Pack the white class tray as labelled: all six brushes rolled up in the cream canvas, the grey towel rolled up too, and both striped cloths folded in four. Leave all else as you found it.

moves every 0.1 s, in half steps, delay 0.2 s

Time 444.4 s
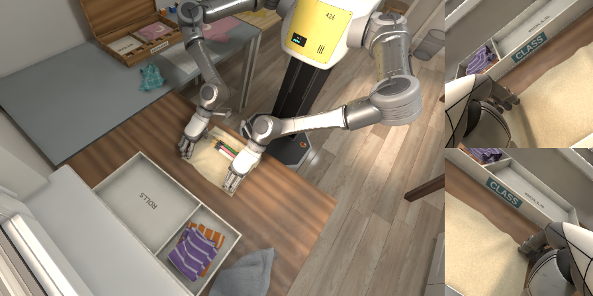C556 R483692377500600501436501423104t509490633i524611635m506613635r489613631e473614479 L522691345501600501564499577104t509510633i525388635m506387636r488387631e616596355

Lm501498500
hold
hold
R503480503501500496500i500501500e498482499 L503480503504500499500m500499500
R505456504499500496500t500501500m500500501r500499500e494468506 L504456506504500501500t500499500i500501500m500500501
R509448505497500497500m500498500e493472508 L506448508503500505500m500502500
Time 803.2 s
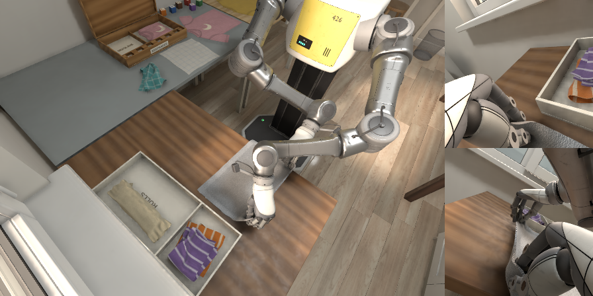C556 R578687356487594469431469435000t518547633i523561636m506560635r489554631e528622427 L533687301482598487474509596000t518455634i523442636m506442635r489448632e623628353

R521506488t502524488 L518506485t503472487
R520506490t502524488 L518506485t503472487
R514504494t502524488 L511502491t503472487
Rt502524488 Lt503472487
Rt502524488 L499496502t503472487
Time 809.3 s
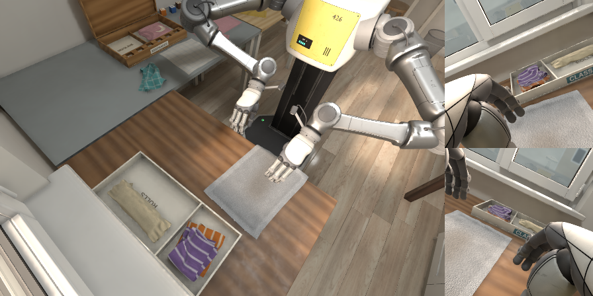C556 R529671388499594466436473428053t513516634i525586635m507586635r488586631e476606474 L550665342470595495553521582054t513484634i525414635m506414636r488414631e666617345

R467504510500498500500t500499500i500501500m500501500r500501500 L484518568497510501500t500501500i500499500m500499500e472528503
R470504509498498499500t500499500i500502500m500502500r500502500 L482520570497510501500t500502500i500499500m500499500r500499500e467536506
R470506509498498499500i500501500m500501500r500501500 L479520571499508502500t500501500e462536507
R473508506500498500500t500498500i500501500m500501500r500501500 L477522570499506502500t500502500i500499500m500498500r500498500e457540509
R475508505 L477524570497506501500e454542512
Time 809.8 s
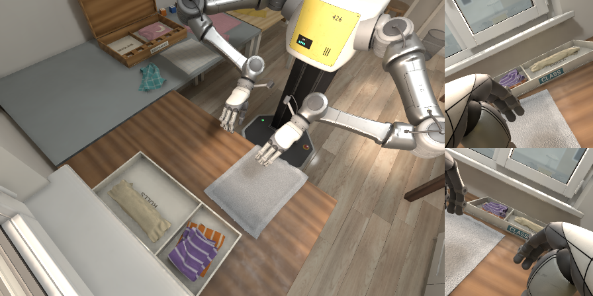C556 R520672391501594466438474426057t513515634i525588635m507588635r488588631e472605483 L545670360467594495559525577057t513486634i525413635m506413636r488412631e658625347

R484506503 L487518548i500499500m500499500e468528509
L496506520
hold
hold
hold
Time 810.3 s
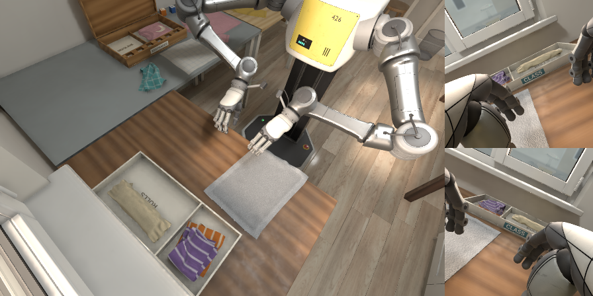C556 R516674391501594466438474426059t512513634i525588635m507588635r488589631e472605486 L541674370467594495561526575059t512487634i525412635m507411636r488411631e651631348

hold
R502498501
R503498499 L500498500
hold
hold
hold
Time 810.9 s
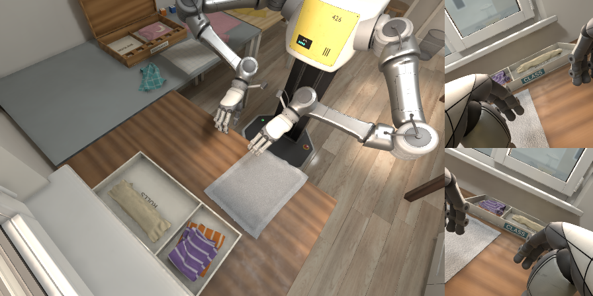C556 R516674391501594466438474426059t512513634i525588635m507588635r488589631e472605486 L541674370467594495561526575059t512487634i525412635m507411636r488411631e651631348

B500502500
B500512500
B500527500
B499541499
B499551499
B499556499
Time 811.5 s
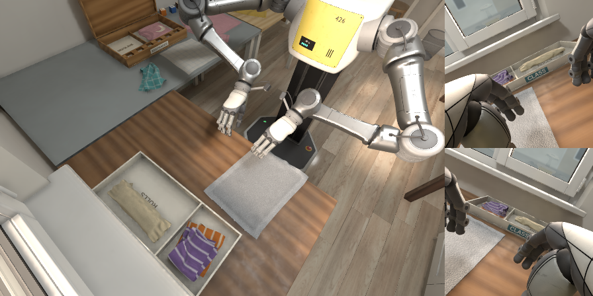C556 R524674385501594466438474426059t512513634i525588635m507588635r488589631e480605479 L548674364467594495561526575059t512487634i525412635m507411636r488411631e660631342

B499555499
B499549499
B500539500
B500526500
B500511500
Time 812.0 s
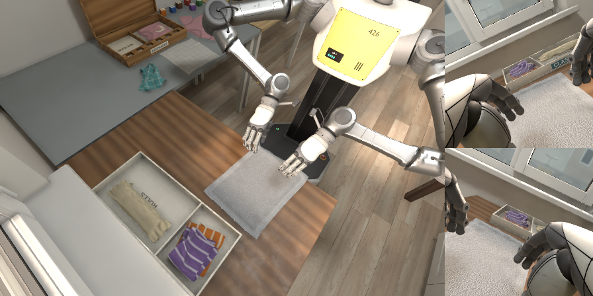C556 R546674367500594466438474426059t512513634i525588635m507588635r488589631e501605463 L571674346466594495562526575059t512487634i525412635m507411636r488411631e680631325

hold
hold
R512504514t500498500i500503500m500503500r500503500 L510504516t500502500i500497500m500498500r500497500 B500501500
R527510521t500499500i500502500m500502500r500502500 L526512525499500502500t500501500i500498500m500499500r500498500
R531514527497498503500t499496500i500504500m500504500r500504500 L531516529497500503500t499504500i500496500m500496500r500496500
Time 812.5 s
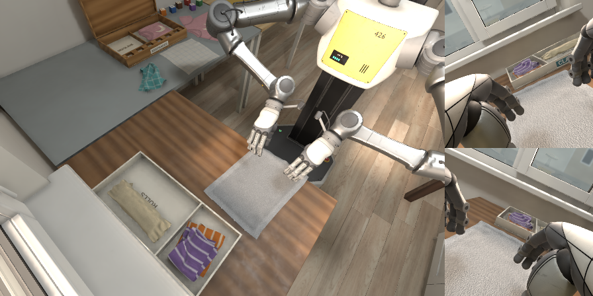C556 R548674367501594466438474426060t512513634i525589635m507589635r488589631e503605461 L572674347467594495562526574060t512487634i525411635m507411636r488410631e682632323

R527516528t500499500i500501500m500501500r500501500 L524516529t500501500i500499500m500499500r500499500
R520518528495500503500t499496500i500504500m500504500r500504500e503524499 L517516531495500503500t499504500i500496500m500496500r500497500e504520508
R517520525495500503500t500498500i500501500m500502500r500501500 L517518526495500503500t500501500i500499500m500499500r500499500
R515520519496500505500t499497500i500503500m500503500r500503500 L515520519495500503500t499503500i500497500m500497500r500497500
R514520515496500505500 L514522515494500504500
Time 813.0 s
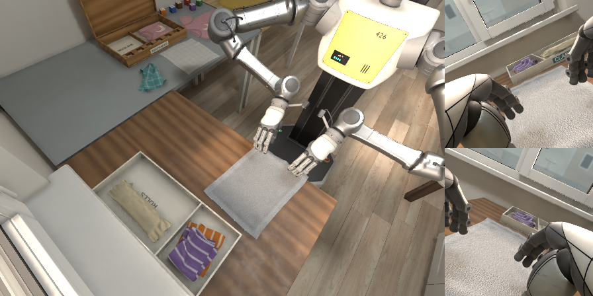C556 R555679373499593463439470427069t512509634i525593635m507594635r488594631e504613462 L579679353464593492561530573068t512491634i525406635m507407636r488406631e685638325

R513522513494500504500 L512522514494500506500
R511526512492500506500 L510524514494500506500
R509528511489500507500 L509526511491500508500
R510530509489500509500e509538497 L508530509489500509500
R508530509488500511500e510536495 L508530509488500511500
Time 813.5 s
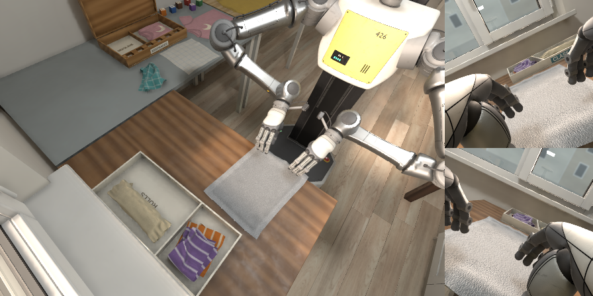C556 R557685376494590456441462429072t511507634i525595635m507595635r488596631e506623462 L581685357459590485559538571072t511493634i525405635m507405635r488404631e687646329

R506528508486500512500e511538497 L506528508486500510500e508526513
R506526506486500512500 L506526508486502512500e506522514
R504522506486500512500t500501500i500498500m500498500r500498500 L504522506486500512500t500499500i500502500m500502500r500502500e506520513
R503520503486500512500t500502500i500497500m500499500 L503520503486500512500t500495500i500503500m500501500
R501516503486500512500t500508500i500494501m500497500r500495500 L501516503485500514500t500499500i500502500m500501500
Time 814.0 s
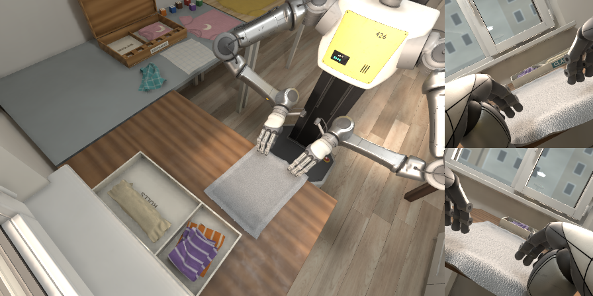C556 R558693378484582445446447435071t511507634i525595635m507595635r488595631e509633461 L582693358450583474554553565071t511493634i525405635m507405636r488405631e690654333

R502512501483500513500t500501500i500497500r500498500 L502512501483500513500t501497500i500504500m500504500r500504500
R500510500483500513500t500500499m500499500r500498500 L500510500483500513500t500492499i500506500
Rt500509499i500494499m500496499 L500506500t500499500i500501500m500501500r500501500
R500502500497500503500t500501500i500500501m500499500 Lt500501500i500499500m500501500r500501500
Ri500501500m500499500 Li500499500
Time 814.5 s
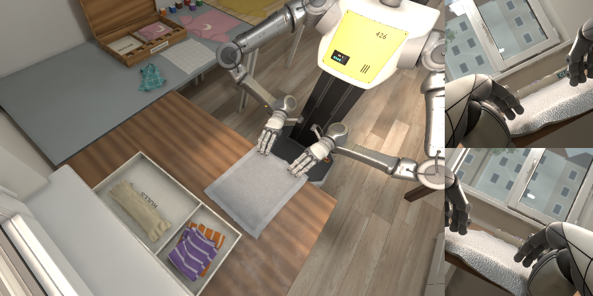C556 R558696377476572435452433443061t512512634i525589635m507591635r488591631e512640461 L582696357442573464548567557059t513486634i525411635m507409636r488409631e691659337

R501498503i500503500
R501498503501500498500t500499500i500500499m500499500r500499500 Lt500499500r500501500
R499500502503500497500 L498500499505500497500i500501500m500501500
R497502501506500496500t500502500i500499500m500499500r500498500 L496502499509500492500t500498500i500502500m500502500r500502500
R497502501506500496500t500503500i500498501 L497502501509500492500t500496500i500502500
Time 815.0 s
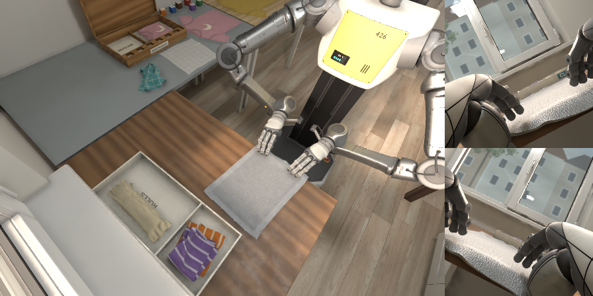C556 R558696377476573436452434442061t512512634i525589635m507590635r488591631e512640461 L582696357442574465548565558062t512488634i525410635m507410636r488410631e691659337

R499502502506500496500t500508499i500495500m500498500r500498500 L499502502506500496500t500491500i500505500m500503500r500502500e494492494
R500500500503500499500t500500499i500499500m499500500 Lt500499500i500501500m500501500r500502500
R500498500497500501500t500505500i500497500m500497500r500495500e500496494 L501500503497500501500t500495500i500504500m500504500r500505500
R500500500495500503500t500498500i500501500r500498500 L501502503494500504500t500501500i500501500m500502500r500501500
R500500500494500504500t500500501i500499500m500499500 L503502503491500508500t500499500r500503500
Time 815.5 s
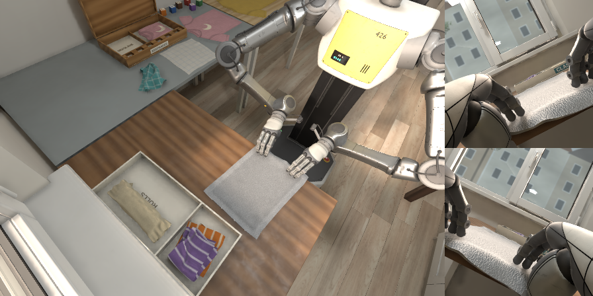C556 R557697377478575438450437441055t513516633i525586635m506588635r488588632e512639461 L582697357445577468550562560053t513483634i525414635m507412636r488413631e690658336

R500500500494500506500t500500501i500499500r500498500 L503502503489500509500t500492499i500505500m500504499r500506500
R499500497493500508500t500501500m500498500 L503502503489500509500t500498500i500503500r500503500
R501500498491500508500t500502500m500499500r500497500 L501502503489500509500t500499500i500501500m500502500r500504500
R500502500491500508500t500507499i500496500m500497500r500495500 L501502503488500511500t500495500i500504500m500503500r500506500
R501502503489500509500t500502500i500498500r500498500 L501502503488500511500t500501500i500501500r500502500
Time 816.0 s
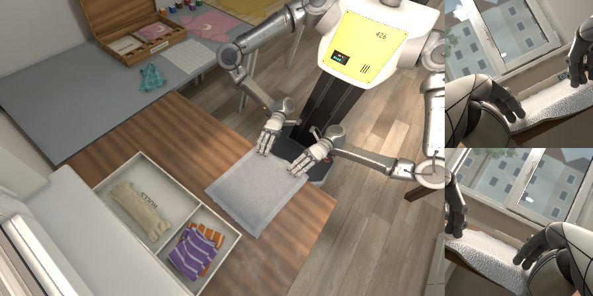C556 R557697376474570433454430445051t513518634i525584635m506586635r488584632e513641461 L582697357439569461545571554046t514479634i525418635m507415635r489417631e690661338

R503500503486500512500t500502500i500498500m500499500r500498500 L501500503486500512500t500499500i500501500m500501500r500503500e492506504
R503500503483500513500t500508499i500495500m500497500r500496500e513528504 L501500503483500513500t500494499i500504500m500503500r500505500
R503500503481500515500t500502500i500497500r500497500e516538516 L500500500482500515500t500499500i500502500r500503500
R501500504480500517500i500498500m500495500e516540522 L500500500483500513500m500501500r500502500
R501500504482500515500t500503500i500497500m500499500r500497500e516538522 L500498500486500512500t500496500i500503500m500502500r500504500
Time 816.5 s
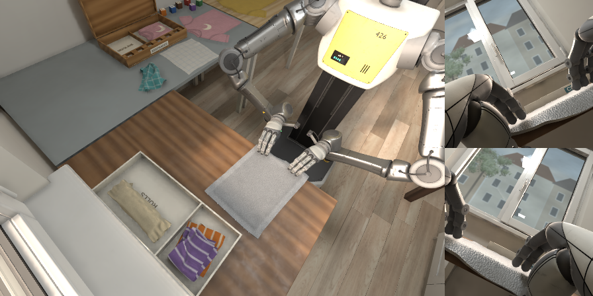C556 R557697376467556424463418456039t514525634i525578635m506582635r489579632e516648462 L581697357431555452536583543036t515474633i525423635m507419635r489422632e688663340

R503500503486500510500t501513498i499493499m500497500r500496500 L498496499488500511500t500500501i500501500m500503500r500501500
R504498501491500508500t501514497i499492498m500497499r500496500 Lt500498500i500502500m500501500r500502500
R502494501500500500500t500498501i501500500m500497500r500499500 L500494500501500498500t500492498i499506499m500503499r500504500
R501492503506500494500t499493502i501502501m500496500r500499500 L502492501508500494500t500499500i500502500m500503500r500501500
R501488503514500488500t499494501i501503501m500501500r500499500 L502488501514500488500t500501500m500500501r500501500
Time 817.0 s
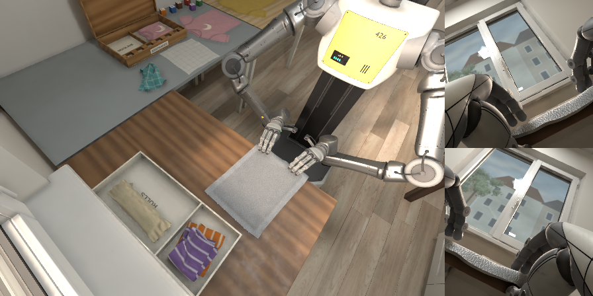C556 R557696377462546419470412464024t516534632i524572634m506577635r489575632e519654465 L581696357428546448531588536031t515471634i525426635m506422635r489426632e687664341

R501486503519500485500t500506499i499497500m500499500r500496500 L501488503518500485500t500497500i500502500m500501500
R501486503518498485500t500501500i500499500r500498500 L503486503518500485500t500500501i500501500m500502500
R501490503515498486500t500501500i500497500m500496500r500498500 L503488503516500488500t500499501i500503500m500505500r500502500e504484489
R502490501509500490500m500496500r500499500 L501490503511500493500m500505500
R502490501506500496500t500502500i500496500m500496500r500497500 L500492500506500496500t500497499i500501500m500501500r500504500
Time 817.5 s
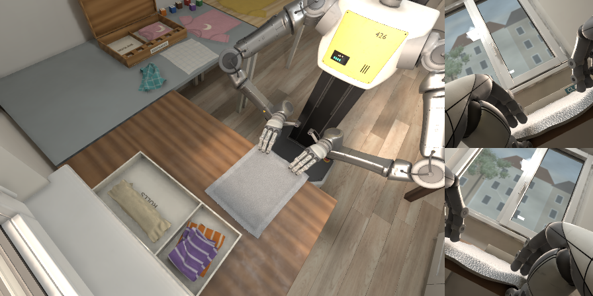C556 R557694377470562427460423451027t515531634i525572635m506575635r489572632e515649468 L581694357435562456540577549027t515470634i525428635m506426635r489427632e690661338

R502492501505500497500m500496500 L502492501503500497500t501489497i500505499m500501499r500505500
R501492503t500503500i500496500m500496500r500496500 L502492501503500497500t501497500i500502500m500503500r500503500
R499494502503500499500m500496500 L501492503503500497500t500499501i500503500m500504500r500502500
R499496502503500497500t500503500m500499500r500496500 L501494503503500497500t500501502i500503501m500504501r500502500
R500496500t501510497i499495498m500498499r500496500 Lt500499500m500504500
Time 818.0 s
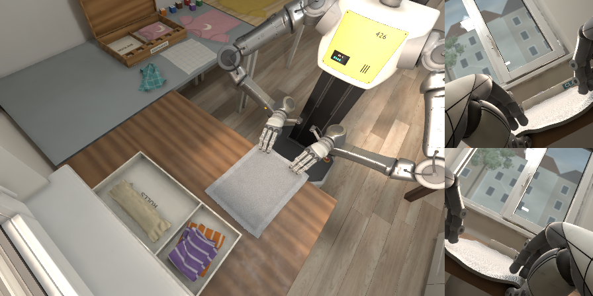C556 R557693377472566430457426448018t516533634i525567635m506568635r489568632e514647468 L582693357437566459543573552017t516465634i525432635m506431635r489432632e690660337

R502496501503500497500t501518495i499490497m500496499r500496500e497492495 L500498500503500499500t500495498i500502499m500502499r500505500
R502496501503500497500t501518494i499490497m500495498e496490494 L500496500503500497500t500498500i500502500m500501500r500502500
R500496500503500497500t500511496m500496499 L500496500503500497500t500498500i500503500m500504500r500503500
R499498502503500497500t500510496i499493498m500497499r500498500 L500496500503500497500t500499500i500501500m500501500r500503500
R500498500503500497500t500510496i499492498m500497500 L500498500503500497500t501491497i499506498m500503499r500505500
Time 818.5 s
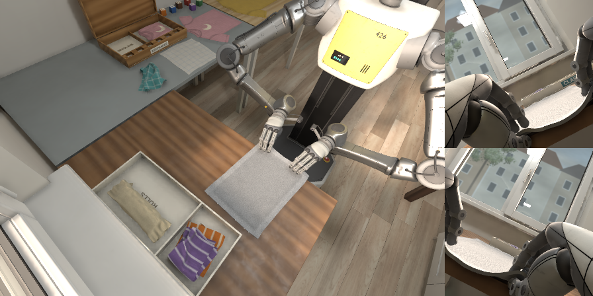C556 R557692377474569432455429446001t518545631i524561634m506564633r489563632e513645468 L581692357439569461545571554010t516462634i525437636m506435635r489437632e690659337

R500498500503500497500t500511496r500498500 L500498500503500497500t500499500i500502500m500502500r500502499
R500496500503500499500t500512495i499491497m500497499r500498500 L500496500503500497500i500499500m500499500r500502499
R500496500503500499500t501513495m500496499r500498500 L500496500503500497500t500494498i500503499m500502499
R500498500503500497500t501513495r500498500 L500498500503500499500t501484494i499508497m500504498r500502500
R500498500503500499500t501513495i498491497 L500498500t502482493i498510496m500506498
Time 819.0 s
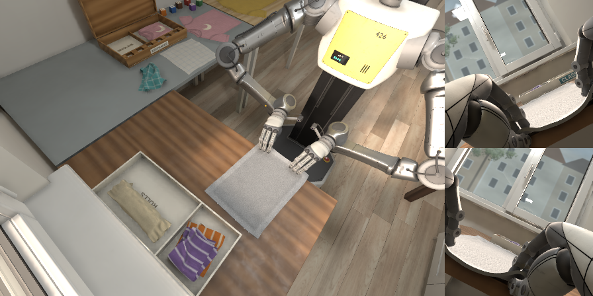C556 R557692377476571434453432444000t518545632i525560634m506562634r489560632e512644468 L581692357441572463548568556004t517459633i525439635m506437635r489441631e690658336

Rt501513495i498490497 Lt501483494
Rt501514495m500496499r500499500 Lt501483494
Rt501514495 Lt501483493
R502498501501500498500t501515494i499490496r500498500 L502498501503500499500t501483493i499511496r500501500
R500492500506500496500t501515494i498489496m499495498 L500492500506500496500t501483493
R500484500511500493500t501515494i498489496 L500486500511500491500t501483493
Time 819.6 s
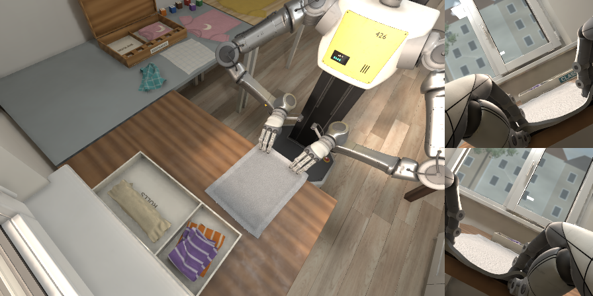C556 R557692377476572435452433443000t518545632i525560635m507561634r489558632e512644468 L581692357442573464548567557002t517457633i524440635m507438634r489442631e690658336

R497482501514500490500t501515494 L501484498514500490500t501483493e494478486
R497484501514500488500t501515494 L501482498514500488500t501483493m499505498
R498484499514500488500t501516494e487466496 L498482499514500488500t501483493
R497484497515500486500t501516494 L497484497514500488500t501483493
R497486497517500487500t501516494i498489496r500499500 L499486496515500486500t501483493
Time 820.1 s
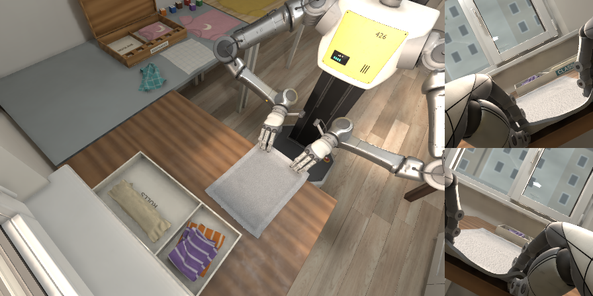C556 R556689377484582445447446435000t518545632i524560635m506560634r489557632e509637468 L581688357449582474554554565002t517457633i525440635m506439634r489443631e689653333

R497486497517500487500t501516493 L499486497515500486500t501483493
R496486499517500487500t501516493m500495498 L497488497518500485500t501482493
R497488497517500487500t501516493i498488495 L496488494518500485500t501482493
R496490494518500485500t501516493e490458493 L496488494518500485500t502482493e485464482
R496490494520500483500t501516493 L496490494520498483500t502482493e485462481
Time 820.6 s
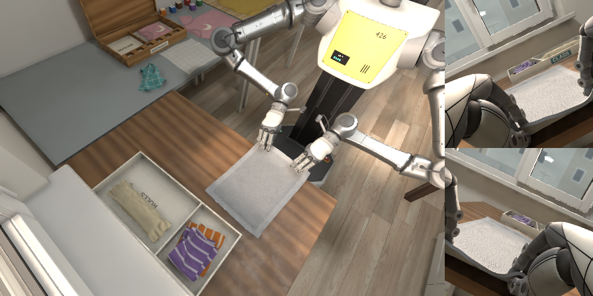C556 R556686376495591459441464428000t518545633i524560635m506560634r489556632e506628468 L580686356461591488560535572001t517457633i525440635m506439634r489443631e687646329

R494490494523500482500t501516493 L496490494521498481500t502482493e485462481
R492490493523500482500t501516493 L494490492521500481500t502482492e485462482
R492490491523500482500t501516493 L493490489523500482500t502482492e487458483
R493490489523500480500t501516493 L491492489523500480500t502482492
R491492489523500480500t501516493 L491492489523500480500t502482493
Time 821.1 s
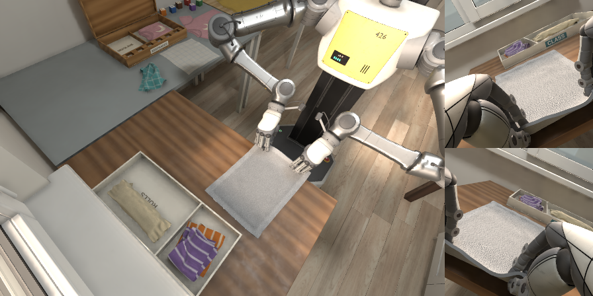C556 R554685374511597478437490423000t518545633i524559635m506560634r489556632e503616466 L579684354477597507563510577001t517457633i525440634m506439634r489443631e683636324

R489494490525500481500t501516493 L491492489523500480500t502482493
R490494491525500481500t501516493 L491494489523500480500t502482493
R491494489523500482500t501516493 L493496489523500480500t502482493
R491496489520500483500t501517493 L491496489523500482500t502482493
R490496491520500483500t501517494e506462475 L491496489520500483500t502481493r500501500
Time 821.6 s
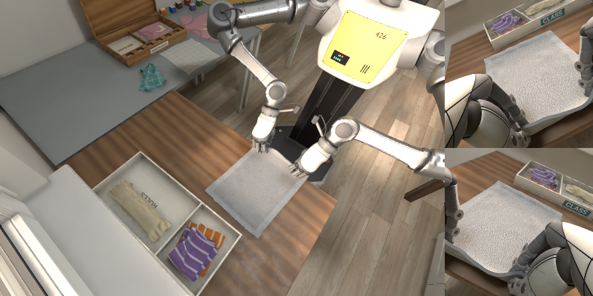C556 R552684372530596500438519424000t518544633i524559635m506560634r489556632e503604462 L577684352495596528563481576001t517458633i525441634m506439634r489443631e679626321

R490498491520500483500t501517494 L490498491518500483500t502481493
R491498489519500485500t501517493 L493500489518500483500t502481492
R493502489519500485500t501517493m500495498r500499500 L493502489518500485500t502481492m500505498
R493502489519500487500t501517493 L491502489517500487500t502481492
R490502491517500487500t501517493 L491504489517500487500t502481492
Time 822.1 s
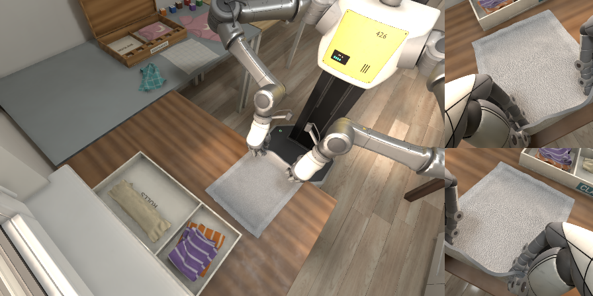C556 R550684369544588517443542430000t518545633i524560635m506560634r489556632e505596455 L575683349509588546558458570001t517457634i525441634m506439634r489444631e672620321

R490504491517500487500t501517493 L491504489515500486500t502481492
R491506489517500487500t501517493 L491506489515500486500t502481492
R491508489516500488500t501517493 L490508491515500486500t502481492
R491510489514500488500t501517493 L491508489514498488500t502481492
R491510489514500488500t501517493 L491508489514498488500t502481492
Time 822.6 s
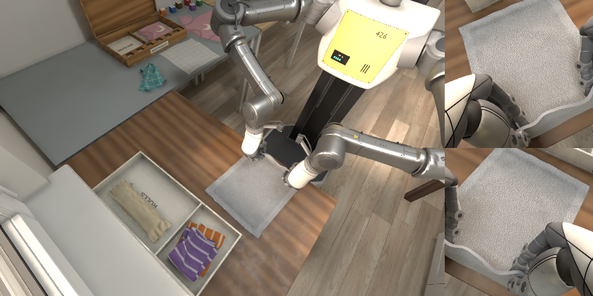C556 R548685367555578531449560438000t518545633i524560635m506560634r489555632e508596448 L573685346521578559551440561001t517458634i525441634m506440634r489444631e665620322

R489510490514500490500t501517493 L491510489514500488500t502481492
R492510491514500490500t501517493 L490510491512500489500t502481492e461502510
R496506494t501517493e514512477 L496506494506500494500t502481492e475498507
R500500500503500499500t501517493 Lt502481492
Rt501517493 L502496501500500500500t502481492
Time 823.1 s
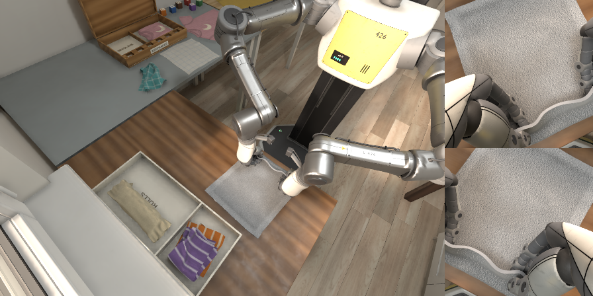C556 R546688364562567540456572446000t518545633i524560635m506560634r489555632e512601441 L570688344528568568544428554001t517458634i525441634m506440634r489444631e658620324

Rt501517493 Lt502481492
Rt501517493 Lt502481492
Rt501517493 Lt502481492
Rt501517493 Lt502481492
Rt501517493 Lt502481492
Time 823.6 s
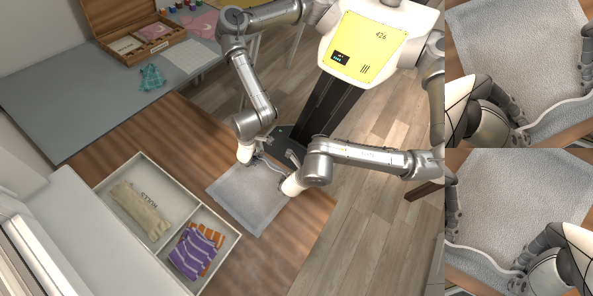C556 R546688364562568540456572446000t518545633i524560635m506560634r489555632e512600441 L570688344528568568544428554001t517458634i525441634m506440634r489444631e657620324

R501498503t501517493 Lt502481492
Rt501517493 Lt502481492
Rt501517493 Lt502481492
Rt501517493 Lt502481492
Rt501517493 Lt502481492
R498498499t501517493 L500498500t502481492
R495498496t501517493 L495498496t502481492
R494500494t501517493 L494500494t502481492
R494500494t501517493 L494500494t502481492
R495498496t501517493 Lt502481492
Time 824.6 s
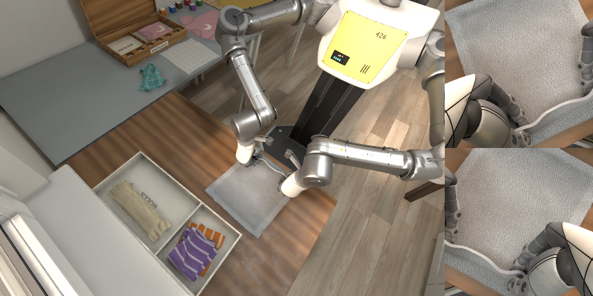C556 R545688363562568540456572446000t518545633i524560635m506560634r489555632e512601440 L570688343528568568544428554001t517458634i525441634m506440634r489444631e656620324

R498498499497500501500t501517493 L498498499497500503500t502481493m500504499
R500498500494500504500t501515494i499489496 L500498500494500504500t501484494i499509497
R501496503491500508500t500508497i500493498m500498499r500503500 L501496503492500506500t501486495i499508498m500503500
R501496503491500508500t499498501i500500499m500501501r500506500 L501496503491500508500t501488495i499507498
R501498503489500509500t499495501i500502500m500502501r500507500 L503496503489500509500t500493498i499503499m500501500r500497500
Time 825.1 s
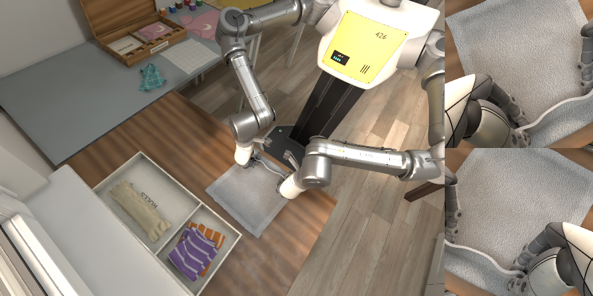C556 R543688362561570538455570444000t518545633i525560635m506560634r489555632e512600441 L568688342526570566545430556001t517458634i525441635m506440634r489444631e657620324

R501496503488500511500t499493501i500504500m501504501r500506500 L504498501488500511500t500502500i500497500m500498500r500493500
R503496503486500510500t499493500 L501496503487500513500t499504500i500495500m500497500r500492500
R503498503486500510500t499496500i500503500r500503500 L501496503488500511500t499505500i500495500m501497500
R503498503488500511500m500502500r500503500e494494511 L504498501486500510500t499505500i500496500m500497500r500496500
R503496503488500511500t500498500i500503500m500503499r500503500 L503498503486500510500i500497500m500497500r500497500
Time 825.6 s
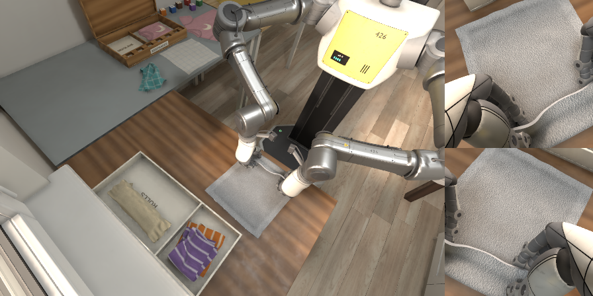C556 R543688362554579530449558437010t516537634i525564635m507564636r489563632e509598446 L568688341519579558552442563007t517461634i525438635m506437635r489437631e662620323

R501496503489502509500r500503500 L501498503489500509500t500503500i500497500m500497500r500497500
R499498502489502509500t500497500i500503500m500503500r500503500 L502498501491500510500t499503500i500497500m500496500r500497500
R500498500489500509500t500497500i500503500m500503500r500503500e495500509 L500498500489500509500r500497500
R502498501487500508500t499497500i500503500m500503500r500503500 L499498502488500511500t499503500i500497500m500497500r500496500
R502498501486500510500t499497500i500503500m500503500r500503500 L501498503488500511500t499503500i500497500m500497500
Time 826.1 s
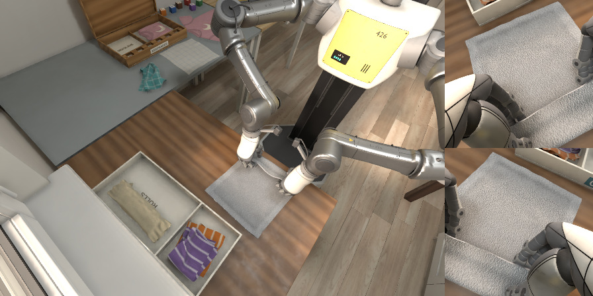C556 R543688362546586520443546432017t516534634i525567635m507567635r489568632e508597449 L568688341512587549556454568018t516466634i525432635m506432635r489432631e666620322

R501500503488500511500t500497500i500503500m500503500r500503500 L502498501488500511500t499504500i500496500m500497500r500497500
R500498500488500511500t499496500i500503500m500504500r500503500 L500498500488500511500t499504500i500496500m500497500r500497500
R500498500486500510500i500503500 L500500500488500511500m500497500r500497500
R500500500486500510500t499496500i500504500m500504500r500504500e496512507 L500498500488500511500t499504500i500496500m500496500r500496500
R502500501491500508500 L500498500491500508500e507504498
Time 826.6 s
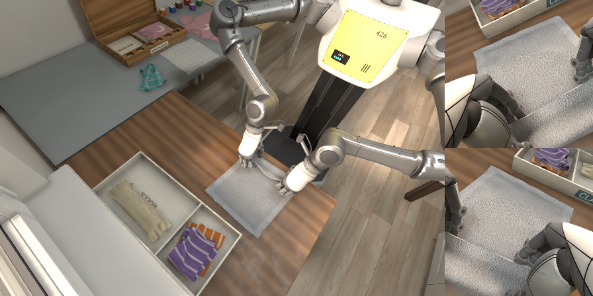C556 R542688361537592510440532427027t515529634i525572635m507573635r489573632e506599453 L567688340503592538560468573028t515471634i525427635m506428635r489427631e670623322

hold
R499496502498500499500 L500496500497500501500
L501500503
R501498503
hold
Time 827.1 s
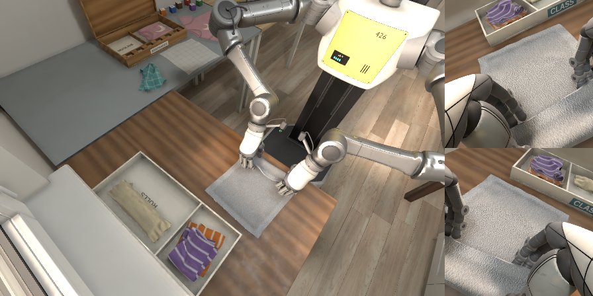C556 R542688361533594504439525425034t514526634i525576635m507576635r489577632e506600454 L567688340499594533562475575035t514475634i525424635m506424635r489423631e671624322

R502498501
hold
R502498501499500502500t500501500i500499500m499499500r500499500 Lt500499500m500501500r500501500
R502500501494500506500 L502500501497500503500t500497500m500501500r500503500
R501500503486500510500 L502500501491500508500t501493499i500502500m500501500r500505500
R501502503486500512500 L501500503489500509500t500501500i500501500r500499500
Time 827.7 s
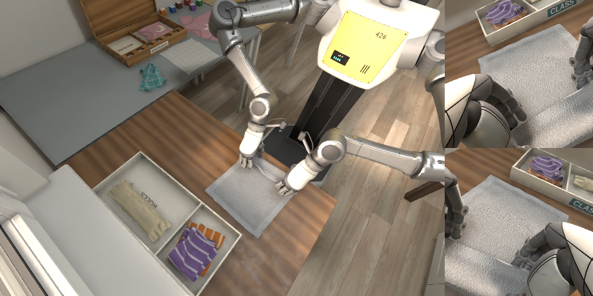C556 R542688360531595503438523425033t515526634i525575635m506575635r489576632e506601454 L567688340498595532562476575033t515474634i525424635m506425635r489425631e671624322

R501502503486500512500t500499500i500501500m500501500r500501500 L501500503489500509500t499504500i500499500m500498500r500497500
R502502501484500512500 L502502501488500511500r500496500
R501504503486500512500t500498500i500502500m500502500r500502500 L502502501488500511500m500498500r500497500
R501502503489500509500t500497500i500503500m500503500r500502500 L501500503489500509500t500502500i500498500m500498500
R502500501491500508500t500498500i500502500m500502500 L501500503491500508500t500502500r500498500
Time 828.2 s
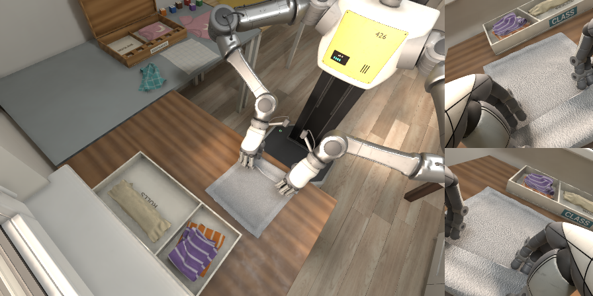C556 R542689360520597489437505423035t514525634i525576635m506576635r489577632e505609458 L567689339489597521563490577036t514475634i525423635m506423635r489423631e674628322

R502500501494500504500t499497500i500503500m500503500r500503500 L501500503494500504500
R502500501t500498500i500501500m500501500
R501500503t499496500i500504500m500504500r500505500 L502500501
R503498505t500499500i500501500m500501500r500501500 Lt500501500i500499500m500499500
R504498506t499496500i500504500m500504500r500504500
